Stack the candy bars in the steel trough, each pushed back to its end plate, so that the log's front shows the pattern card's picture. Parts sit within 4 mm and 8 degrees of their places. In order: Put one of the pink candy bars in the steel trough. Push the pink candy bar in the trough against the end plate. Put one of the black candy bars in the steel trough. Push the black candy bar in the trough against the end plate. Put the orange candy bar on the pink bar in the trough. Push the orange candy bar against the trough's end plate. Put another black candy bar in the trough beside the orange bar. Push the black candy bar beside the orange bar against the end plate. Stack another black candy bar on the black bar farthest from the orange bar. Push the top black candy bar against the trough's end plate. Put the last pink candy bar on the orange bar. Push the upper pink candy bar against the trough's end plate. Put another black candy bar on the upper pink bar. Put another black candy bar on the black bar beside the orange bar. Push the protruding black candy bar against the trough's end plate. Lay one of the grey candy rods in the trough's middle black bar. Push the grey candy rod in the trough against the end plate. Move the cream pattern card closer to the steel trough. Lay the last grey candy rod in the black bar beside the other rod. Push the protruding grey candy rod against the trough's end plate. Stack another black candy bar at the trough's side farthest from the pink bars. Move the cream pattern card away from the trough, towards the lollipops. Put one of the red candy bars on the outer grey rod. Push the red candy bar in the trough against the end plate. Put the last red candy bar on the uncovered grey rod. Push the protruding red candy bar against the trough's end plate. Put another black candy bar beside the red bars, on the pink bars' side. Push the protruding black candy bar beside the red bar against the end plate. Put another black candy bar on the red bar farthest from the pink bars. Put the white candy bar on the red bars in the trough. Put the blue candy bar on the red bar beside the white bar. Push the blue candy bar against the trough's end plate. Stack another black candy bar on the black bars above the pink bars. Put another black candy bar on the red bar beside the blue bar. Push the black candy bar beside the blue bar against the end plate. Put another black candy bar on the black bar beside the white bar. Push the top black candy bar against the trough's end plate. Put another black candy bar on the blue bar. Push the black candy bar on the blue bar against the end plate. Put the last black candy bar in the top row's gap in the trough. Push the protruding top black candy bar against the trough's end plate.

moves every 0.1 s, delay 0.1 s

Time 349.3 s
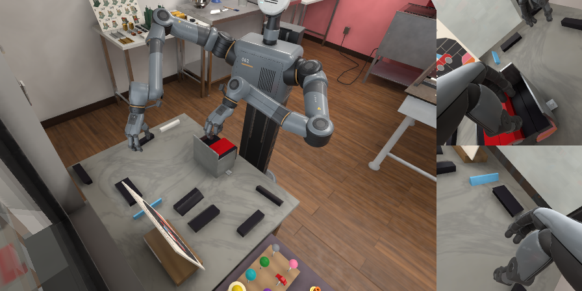C543 R429689448516598508463513408060t516509624i527585625m506585624r487540566e442595544 L507675456500600500570500571035t516479624i526427624m506428625r487459567e600638422

R484505459499511504500e506506459 L517485459502490500500e529486497
R484503454499513505500 L521485455502489500500e534485499
R485502452500513505500 L524487453502488499500e535487501
R487501454500513505500 L527490454502487499500e532489504
R490502459499512505500 L527492454502487500500e532489506
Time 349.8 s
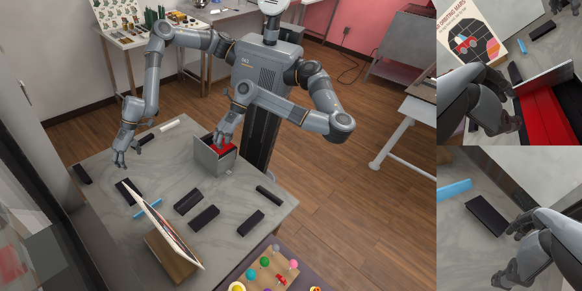C543 R420692425510599505443510418071t516503624i528590625m506590624r487540566e447600521 L517667433501600505555496583035t516479624i526427624m506428625r487459567e616631421

R491503466499510504500 L528493455502486500500e530489507
R492506476500509504500 L529494455502485500500e525488507
R494506484500508503500 L528496455503485500500
R496503491 L527499454503485500500
L527502454502485500500
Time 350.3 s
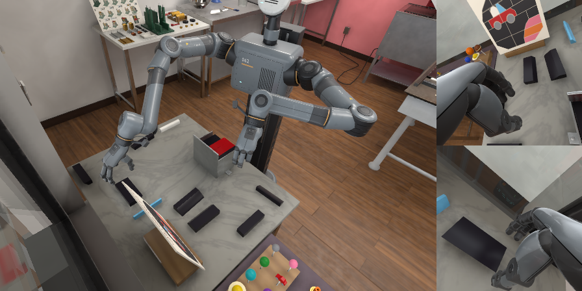C543 R416694408505600504428506431071t516503624i528590625m506590624r487540566e455609504 L532664408499599510530491595035t516479624i526427624m506428625r487459567e632625425

R500501500500500501500 L526504457502487500500
R500500501 L523506461501490500500
L519506466501492500500
L516506473500494500500
L509504486
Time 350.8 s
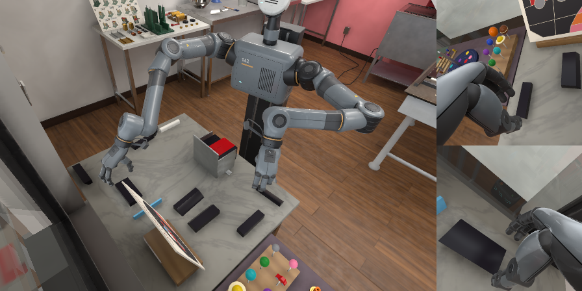C543 R415694407504600504428505431071t516503624i528590625m506590624r487540566e455609503 L545666385496599514509487599035t516479624i526427624m506428625r487459567e638624428

L503501496
L500499501500500500500
hold
hold
R500509500
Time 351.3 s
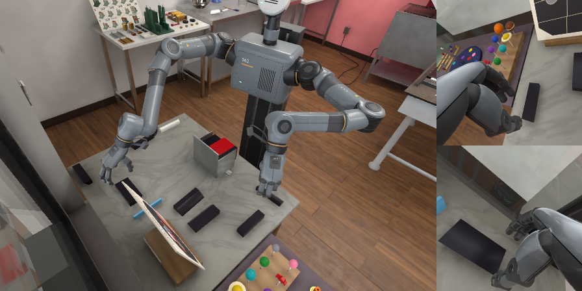C543 R415694407504600504428505431071t516503624i528590625m506590624r487540566e455609503 L548667382496599513506487599035t516479624i526427624m506428625r487459567e639624428

R499519501 L500500500
R499522501
R500520500t501503500i500497500m500497500
R500516500t501505500i500495500m500495500
R500512500m500495500
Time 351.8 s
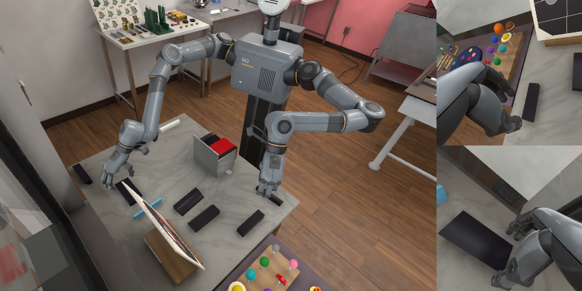C543 R415703408504600504428505431070t516503624i528590625m506590624r487540566e456615502 L547667382496599513506487599035t516479624i526427624m506428625r487459567e639624428

R500506500t500505500i500495500m500495500
Rt500504500i500495500m500495500
Rt500504500i500495500m500495500
Rt500504500i500495500m500495500
Rt500501500i500499500m500499500
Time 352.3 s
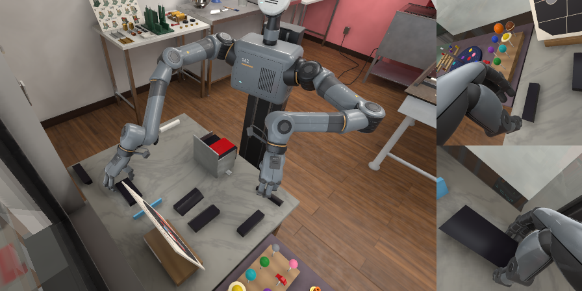C543 R415706408504600504428505431056t517509624i527582625m506582624r487540566e456618501 L548667382496599513506487599035t516479624i526427624m506428625r487459567e639624428

Rt500512499i500495500m500496499r500500499
Rt501524497i499490499m500491498r500500497
Rt502532494i499485498m500486497
Rt503529495r500500497
Rt503530494i499483497m500483496r500500497
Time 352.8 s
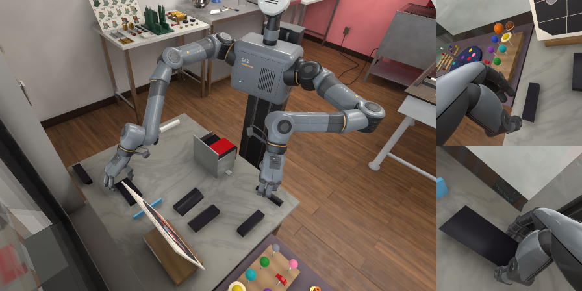C543 R415706408504600504428505431052t516513623i527581625m506581624r487540564e456618501 L548667382496599513506487599035t516479624i526427624m506428625r487459567e639624428

Rr500500497
Rr500500497
R501498500r500500497
R501488500
R500476501500499500500
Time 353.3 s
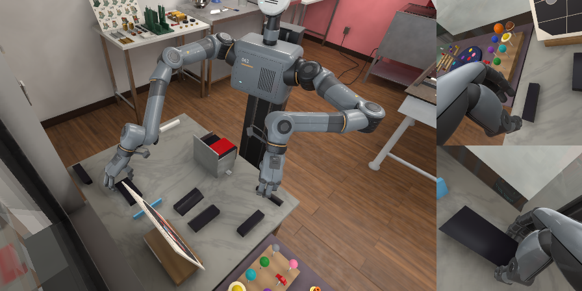C543 R415706408504600504428505431051t516513623i527580624m506581624r487540559e456617501 L547667382496599513506487599035t516479624i526427624m506428625r487459567e639624428

R500469505500494500500t504531494r500501498e493476511
R500467509499489500500e490473516
R504469513499485500500
R510473515500482500500r500502499
R514476516500481499500
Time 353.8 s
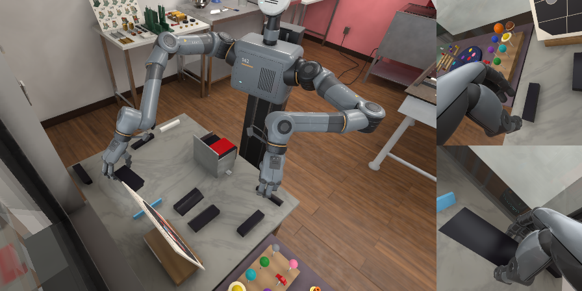C543 R416690412502600504442504419051t517513624i527580625m506581624r487541557e452606509 L548667382496599513506487599035t516479624i526427624m506428625r487459567e639624428

R517479516500481499500
R519481516500481500500
R520483516501481500500
R520485515501481499500
R520487514500481499500
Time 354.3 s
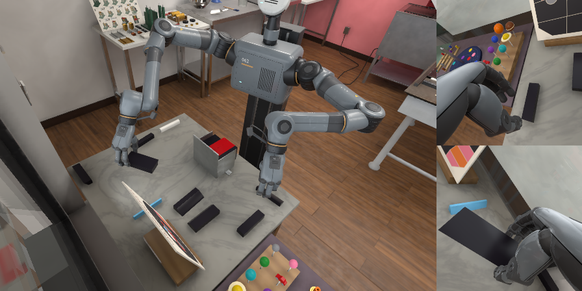C543 R426680420501600505475505403051t517513624i527580625m506581624r486543556e446598523 L547667382496599513506487599035t516479624i526427624m506428625r487459567e639624428

R520488514500482499500e496495517
R521489515501482499500e497495516
R522489514500481500500
R522490514500481500500
R522491515501481499500
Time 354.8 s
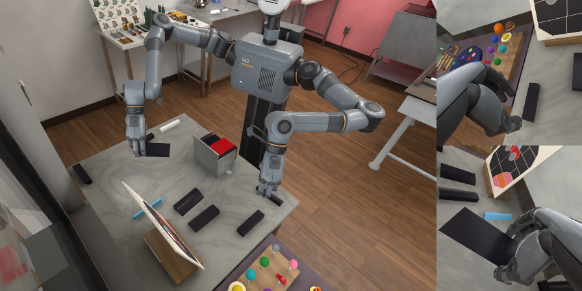C543 R437673428499600504510504401051t517513624i527580625m506581624r486543556e444595533 L548667382496599513506487599035t516479624i526427624m506428625r487459567e639624428

R521492514501481499500
R521492513501481499500
R522493514501482499500
R522493513500482499500e500499506
R522494513500481499500
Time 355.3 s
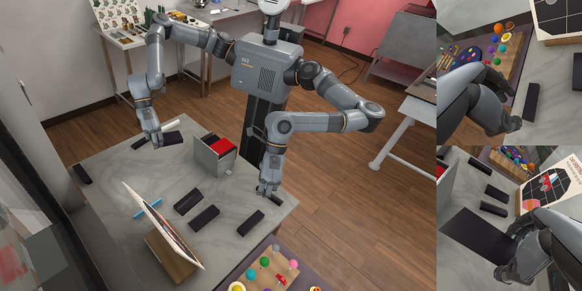C543 R449669436498600504545505411051t517513624i527580625m506581624r486543556e442597539 L547667382496599513506487599035t516479624i526427624m506428625r487459567e639624428

R522494513501481500500
R521495513501481500500
R520495512501481499500
R520496512501481499500
R520496512500481500500
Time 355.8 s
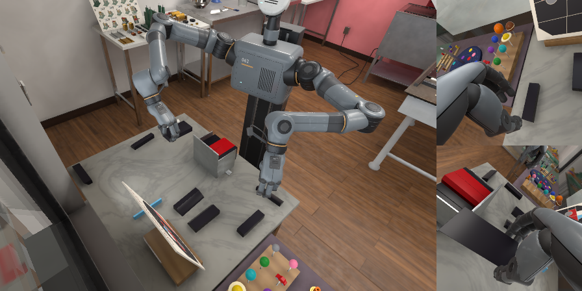C543 R460666443496600503574505433051t517513624i527580625m506581624r486543556e442597541 L547667382496599513506487599035t516479624i526427624m506428625r487459567e639624428

R520496511500482500500e501498497
R520496511501482499500e501498495
R520497511501481500500e500501495
R519498511501481500500e501500493
R519499511501481500500
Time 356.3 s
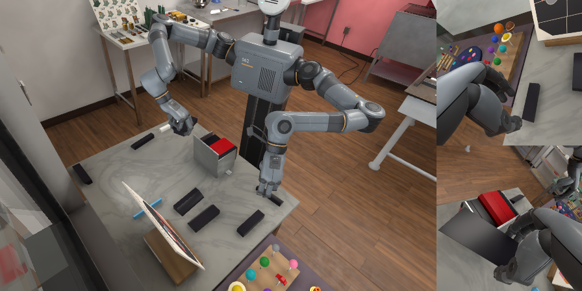C543 R471665449495600502593505464051t517513624i527580625m506581624r486543556e442597539 L548667382496599513506487599035t516479624i526427624m506428625r487459567e639624428

R518499510500481500500
R517498509500483499500
R511498506501490499500
R503499503501497500500
hold
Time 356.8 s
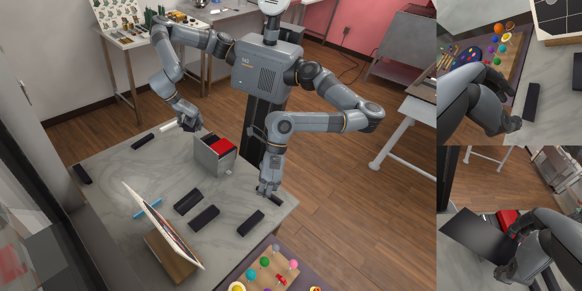C543 R479664453495600500599505491051t517513624i527580625m506581624r486543556e442598536 L548667382496599513506487599035t516479624i526427624m506428625r487459567e639624428

R500499500
R502499500501499500500
R508499504501492500500
R514499508500484500500
R517500509500481500500
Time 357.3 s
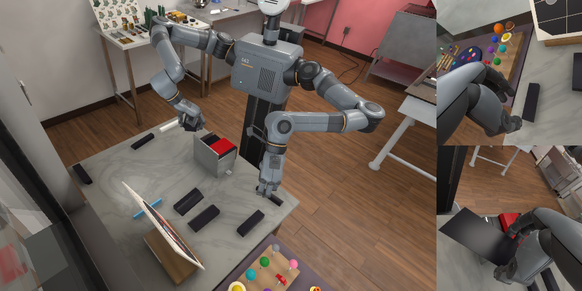C543 R481664454495600500600505500051t517513624i527580625m506581624r486543556e443598535 L547667382496599513506487599035t516479624i526427624m506428625r487459567e639624428

R517500509500481500500e503498489
R517500509500481500500
R517500509501481500500
R516501509501482500500
R515501508500482500500
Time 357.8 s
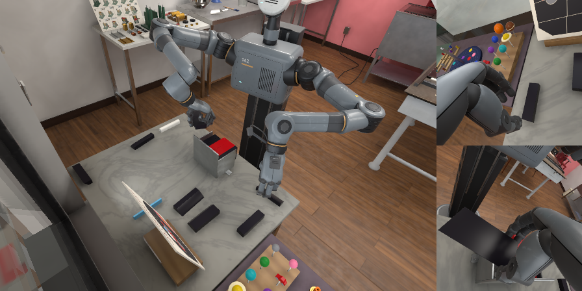C543 R491665459495600499593505536051t517513624i527580625m506581624r486543556e444599529 L548667382496599513506487599035t516479624i526427624m506428625r487459567e639624428

R515501508500481500500
R515501508501481500500e505499486
R514501507501481500500e506498486
R514502506500481501500e506500486
R513502506500482501500e506501486
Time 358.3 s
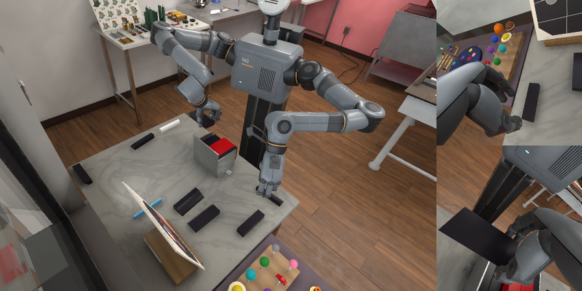C543 R498666463496600497574505567051t517513624i527580625m506581624r486543556e446599522 L548668382496599513506487599035t516479624i526427624m506428625r487459567e639624428

R513502507500481500500e506501486
R512502507501481500500e506501487
R512502506501481500500e507502486
R512503505500481500500e507503486
R511503505500482501500e507501487
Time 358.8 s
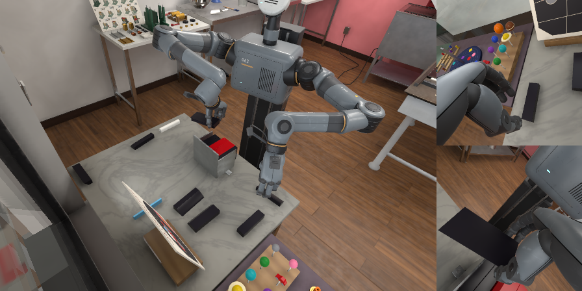C543 R505667466498600496545505589051t517513624i527580625m506581624r486543556e450600515 L547667382496599513506487599035t516479624i526427624m506428625r487459567e639624428

R510503505500482501500e507500488
R509503505500481500500e507500489
R509503505500481500500
R509503504500481500500
R508503503500481500500
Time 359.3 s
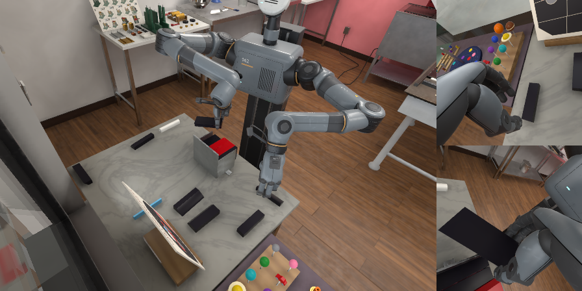C543 R511669469499600495511505599051t517513624i527580625m506581624r486543556e454601508 L548667382496599513506487599035t516479624i526427624m506428625r487459567e639624428

R507504503500481501500
R507504503500482501500
R506503502500482500500e509499490
R506503501500481500500e509495491
R505503502500481501500e511487492
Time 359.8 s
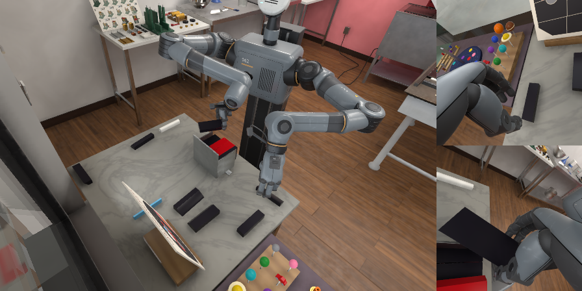C543 R515671470501600495475505597051t517513624i527580625m506581624r486543556e458602502 L547667382496599513506487599035t516479624i526427624m506428625r487459567e639624428

R504503501500481501500e510488493
R503503500500482500500e507496494
R502503500500483500500
R502503500499483500500e507493496
R501502500499486500500e508486498
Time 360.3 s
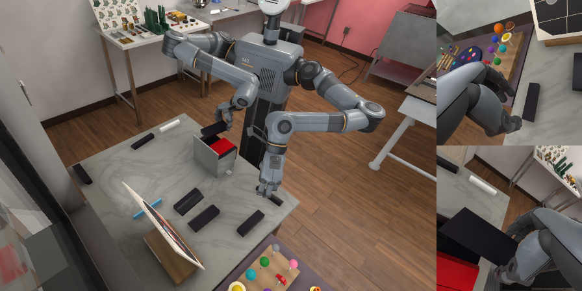C543 R517674470503600496443505582051t517513624i527580625m506581624r486543556e462599498 L548667382496599513506487599035t516479624i526427624m506428625r487459567e639624428

R500501500500489501500
R500500500500494501500
hold
hold
R500503500498500502500
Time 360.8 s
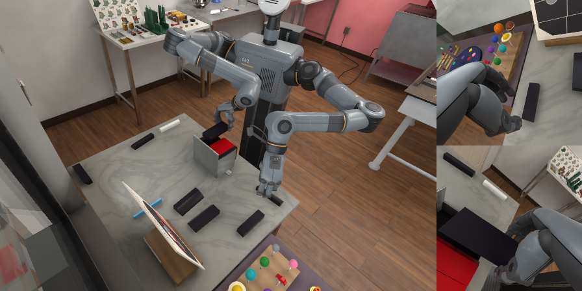C543 R517674470503600496432505573051t517513624i527580625m506581624r486543556e465596497 L548667382496599513506487599035t516479624i526427624m506428625r487459567e639624428

R501506500497499504500
R501509500498499505500e507499494
R500512500e506502494
R500513500499500502500
R500512500
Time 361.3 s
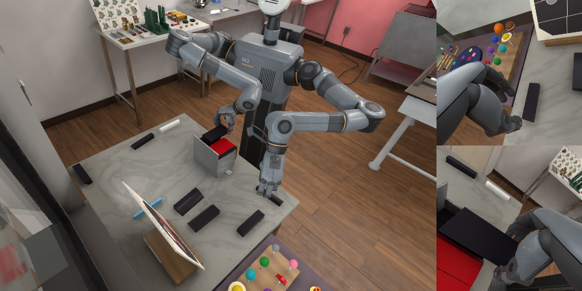C543 R517679469498600494431503572051t517513624i527580625m506581624r486543556e467597495 L548667382496599513506487599035t516479624i526427624m506428625r487459567e639624428

R500510500
R500507501
R500503501
hold
hold
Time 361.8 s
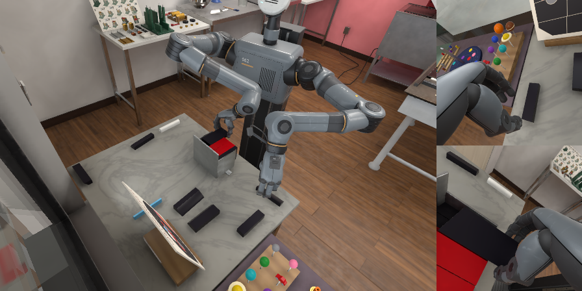C543 R517684469497600493431503572051t517513624i527580625m506581624r486543556e467600493 L548667382496599513506487599035t516479624i526427624m506428625r487459567e639624428

R500500500t501516498i499492499m500492498
Rt500499500i500499500m500499500
Ri500501500m500501500
Rt500499500i500502500m500502500
Rt500499500i500502500m500502500
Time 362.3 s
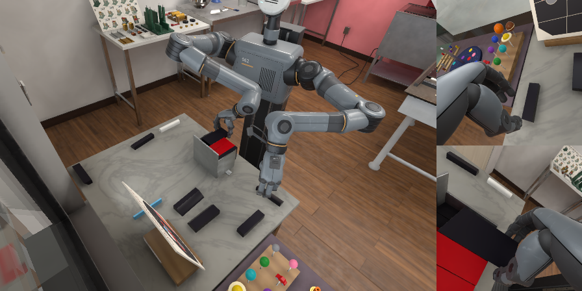C543 R517684469497600493431503572055t517510624i527582625m506582624r486543556e468600493 L548667382496599513506487599035t516479624i526427624m506428625r487459567e639624428

Rt500498500i500503500m500503500
Rt500495500i500505500m500505500r500499504
R500500500500500499500t500497500i500503500m500504500r500499505
Rm500502500r500499505
Rr500499505
Rr500499505
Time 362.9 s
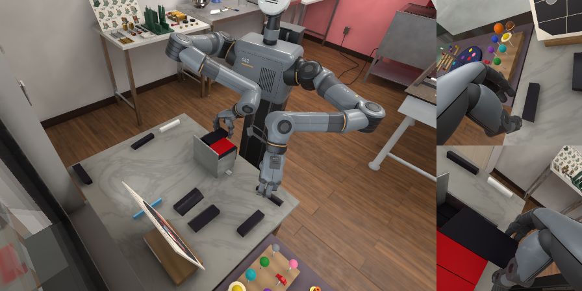C543 R517684469498600493431503572064t517506624i527587625m506587624r487542561e467600494 L548667382496599513506487599035t516479624i526427624m506428625r487459567e639624428

Rr500499504
hold
Rr500500501
R503500504499500502500r500500501
R510500511496500504500
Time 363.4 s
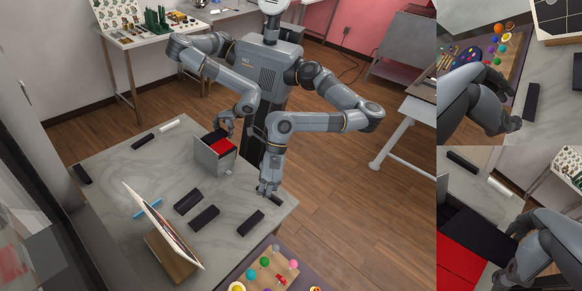C543 R517684469497600493431503572064t517506624i527587625m506587624r487540566e467600494 L548667382496599513506487599035t516479624i526427624m506428625r487459567e639624428

R516500515494500506500
R519500517494500507500
R517500514495500506500
R512501507497500504500e514497492
R509502499e514498493
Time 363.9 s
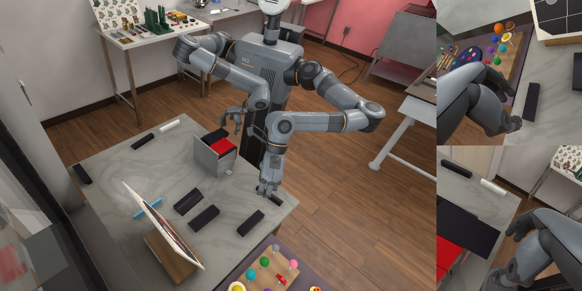C543 R525684477487598483430503572064t517506624i527587625m506587624r487540567e475599489 L548667382496599513506487599035t516479624i526427624m506428625r487459567e639624428

R510503493e512502493
R512503490
R511503488
R507503490499500500500
R503502493
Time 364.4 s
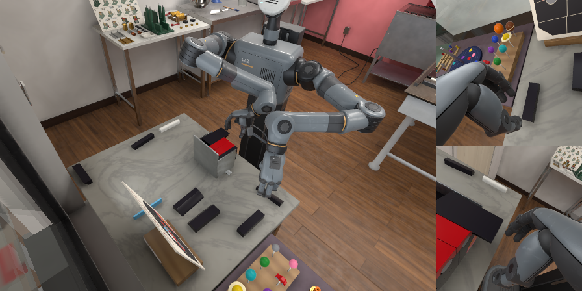C543 R530686472486597483431502572064t517506624i527587625m506587624r487540567e481600485 L548667382496599513506487599035t516479624i526427624m506428625r487459567e639624428

R496501492
R489500489
R485500486
R484500485
R486500487
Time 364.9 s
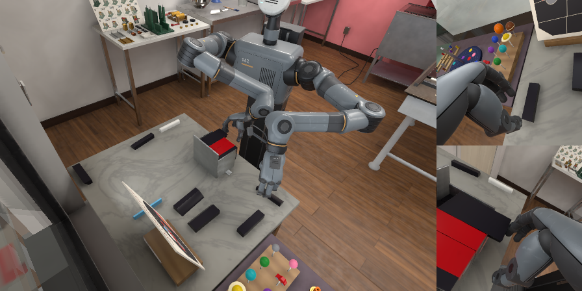C543 R526686466486597482431503572064t517506624i527587625m506587624r487540567e480601485 L548667382496599513506487599035t516479624i526427624m506428625r487459567e639624428

R489499490
R493499494
R497500498
R502498502i500501500
R507495507
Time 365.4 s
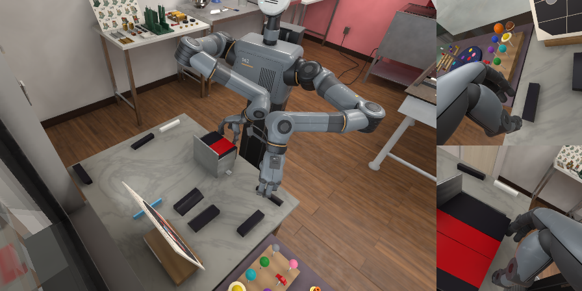C543 R522686462486597482431503572064t517506624i527586625m506587624r487540567e477601487 L548667382496599513506487599035t516479624i526427624m506428625r487459567e639624428

R509489509e506488500
R508482507e508476503
R505483505e508477504
R502491502
R500498500
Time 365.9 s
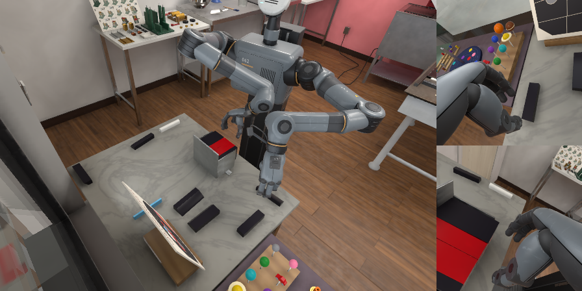C543 R526679466486597482430503572065t517506624i527587625m506587624r487540567e481593488 L548667382496599513506487599035t516479624i526427624m506428625r487459567e639624428

Ri500499500
hold
B504500500
B515500500
Rt500501500 B525500499
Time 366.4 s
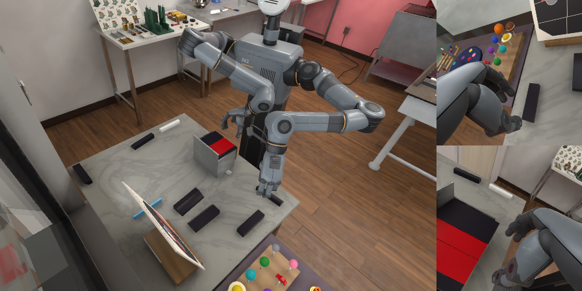C543 R525679465486597482431503572064t517506624i527587625m506587624r487540567e480592487 L547667381496599513506487599035t516479624i526427624m506428625r487459567e639624428

B527500499
B518500499
hold
Rm500500501
hold
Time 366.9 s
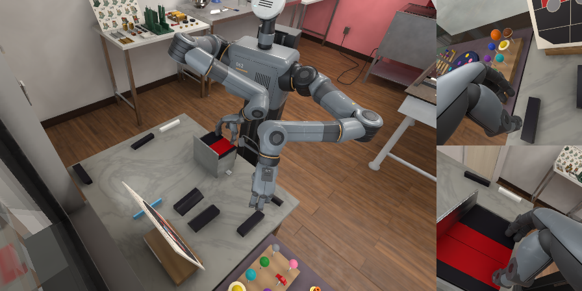C543 R519679455486598483431502572063t517507624i527587625m506587624r487540567e475592479 L541668371496599514507486599035t516479624i526427624m506428625r487459567e633624419

hold
hold
hold
hold
hold
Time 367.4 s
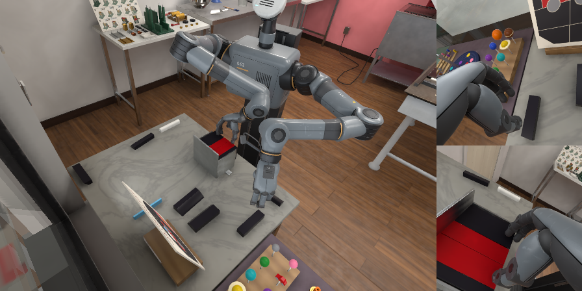C543 R519679456486597483431503572063t517507624i527587625m506587625r487540567e475592479 L541668372496599514507487599035t516479624i526427624m506428625r487459567e633624419

hold
R498499501500501500500
R490496501501504499500t500494500i501506500m500506500
R481492503501507499500t500489500i501511500m500511500
R474489506502510498500t500485500i501515500m500516500
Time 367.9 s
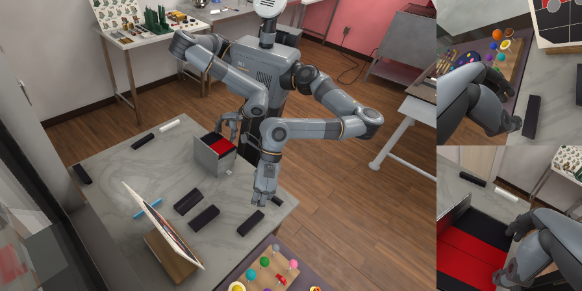C543 R517678457486598484434503575069t517504624i527589625m506590625r487540567e473592480 L542668373496599513507487599035t516479624i526427624m506428625r487459567e633624419

R469488509502513498500t500485498i501512499m500515499
R462489510502515497500e470492528
R457490510502516497500i500504499m500505500e469493533
R454492510502517497500e469497536
R453495511502517497500e471500537
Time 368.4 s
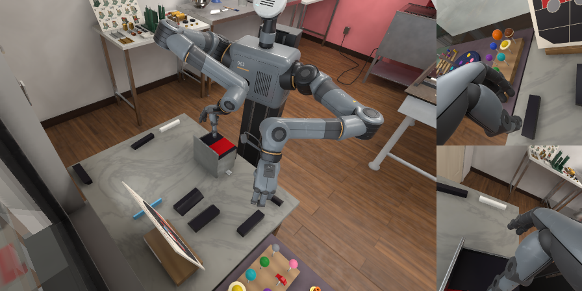C543 R497672462487599491456503590096t517487622i529605624m506607624r487540567e457589494 L542667373496599513507487599035t516479624i526427624m506428625r487459567e633624419

R451498511502518496500e474502537
R451501511502518496500e477504537
R451503510502517497500e481506534
R451505509501517497500e485507531
R450508509501517497500e487508529
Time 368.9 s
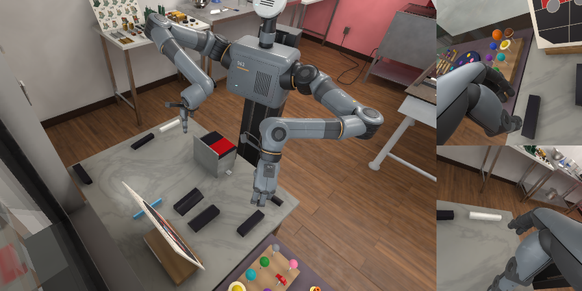C543 R470672469493600497489502599096t517487622i529606624m506607625r487540567e443590515 L542667373496599513507487599035t516479624i526427624m506428625r487459567e633624419

R450510509500517496500e490509524
R452512508500517496500
R453515507500517497500
R454517506499517497500
R457518504499517497500
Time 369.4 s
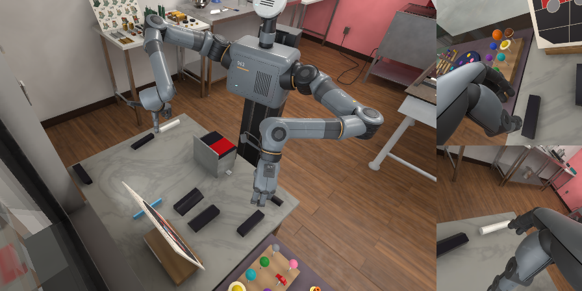C543 R443679473500600499522501598096t517487622i529606624m506607625r487540567e438596527 L542667373496599513507487599035t516479624i526427624m506428625r487459567e633624419

R461521503499517497500
R465523502499517497500e498512496
R472523501498516497500e498512494
R478522499498514497500e499512494
R486521498498512498500
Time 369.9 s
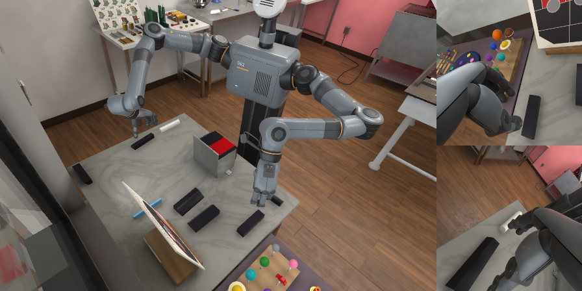C543 R424691475507600496552500585096t517487622i529606624m506607625r487540567e436603527 L542667373496599513507487599035t516479624i526427624m506428625r487459567e633624419

R491518498498510499500
R496510499499505499500
hold
hold
hold
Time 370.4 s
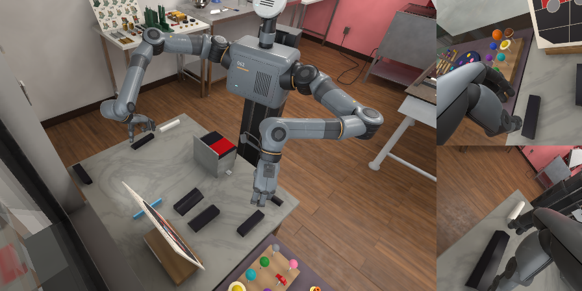C543 R421698474509599494562500579096t517487622i529606624m506607625r487540567e435608525 L542667373496599513507487599035t516479624i526427624m506428625r487459567e633624419

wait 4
Ri500501500
Rt500497499i500505498m500501499r500500501
Rt500489495i501512494m500508495r500502515
Rt500483491i502520487m500512492r499526541
Rt500480486i502519486m500520486r495562545
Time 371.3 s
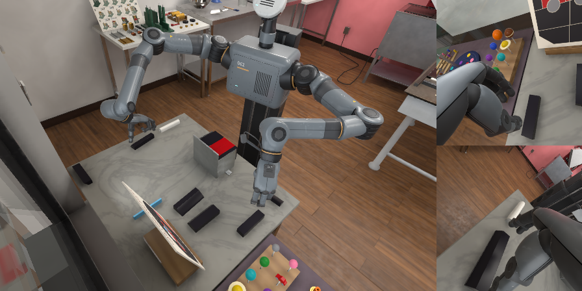C543 R421697474508599494561500579096t516480619i530612621m506611622r487540575e435608525 L542667373496599513507487599035t516479624i526427624m506428625r487459567e633624419

Rm500514490r493587521
Ri501507493m500510492r494568498
Ri500503496m500505495
Rr499510493
R500501500t501502501i499495504m500497503r500497503
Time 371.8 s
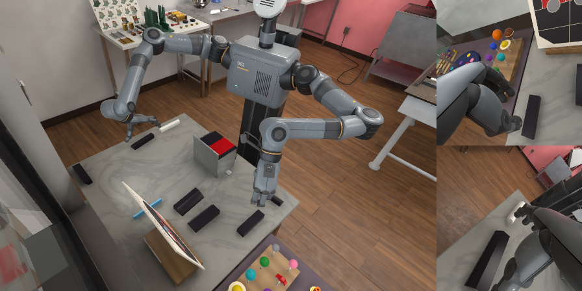C543 R421697474508599494561500579096t516464607i532629607m506630608r480628606e435608525 L542667373496599513507487599035t516479624i526427624m506428625r487459567e633624419

R500509499t501505503i499496504
R499517498i499496504m500495504
R499520498500501500500t500503502i500499500m500499500
R500519499t499506504i500496502m500497501r501495504
R500516499t500502504i499495504m500496504
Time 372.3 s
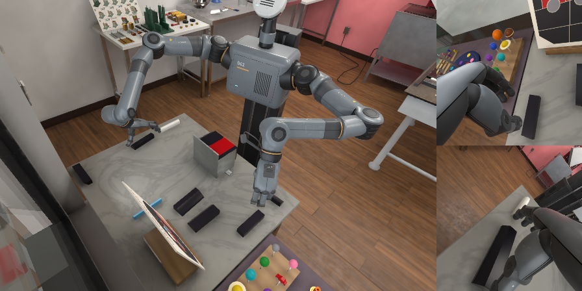C543 R421705473508599494562500578096t517468610i531625610m506626612r480624609e435612523 L542667373496599513507487599035t516479624i526427624m506428625r487459567e633624419

R499511499t500504505i500497503m500496504r501495504
R499506500t500502503i500497503m500496504r501495504
R500502500t500503502i500496503m500495504r501495503
Ri499495503m500495503r501495504
Rt500502501i499495504m500494504r501495503
